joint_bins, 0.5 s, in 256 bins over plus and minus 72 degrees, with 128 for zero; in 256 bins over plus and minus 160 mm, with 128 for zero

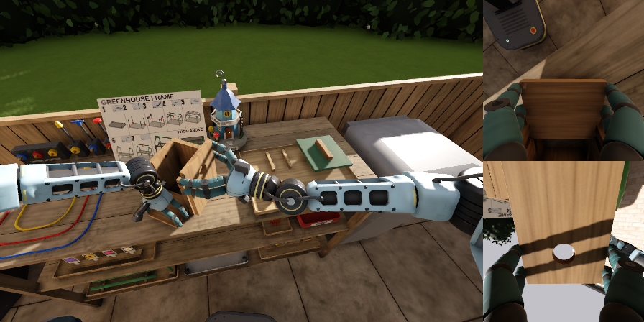R joints 82 36 -106 118 -65 -20 50, 427 125 308, 31 95 0, -95 31 0, 112, tips 19 -65 130, 19 67 130, -19 67 130, -19 -65 130. L joints 91 61 -122 106 -99 59 119, 426 291 49, 1 -1 -100, 31 95 0, 112, tips 19 65 131, 19 -67 130, -19 -66 130, -19 66 131. Torso joints 811. Base. Head 4 47. Camera 134 7 650, 68 5 -73, 7 -100 0

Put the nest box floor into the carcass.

128 128 128 128 128 128 128 231 128 128 128 128 128 128 128 128 128 128 128 128 127 126 129 126 129 128 128 232 128 144 125 128 100 128 128 100 128 128 152 126 128 128 128 128 128 128
